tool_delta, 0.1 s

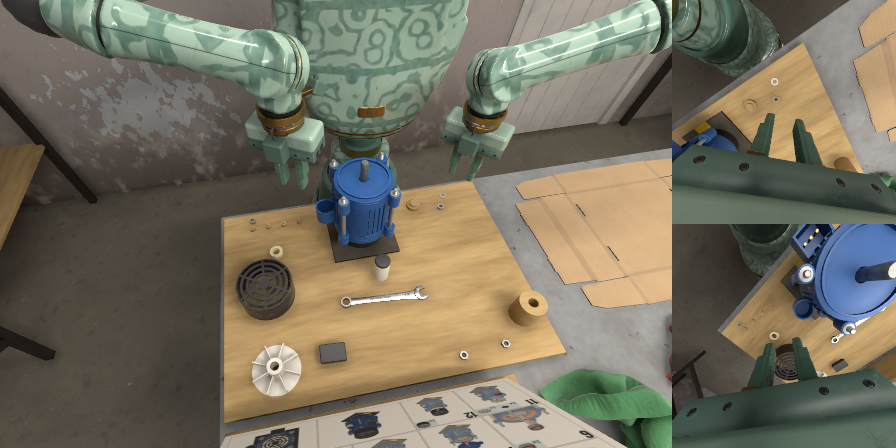R -83 457 430, 1 100 0, 94 -1 -35, 25. L 245 524 508, 1 100 0, 83 0 -56, 27. Base. Camera 1483, -2 81 59, 100 2 0

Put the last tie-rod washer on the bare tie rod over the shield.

R500447524501500485500 L517484545500500500500 B500500500
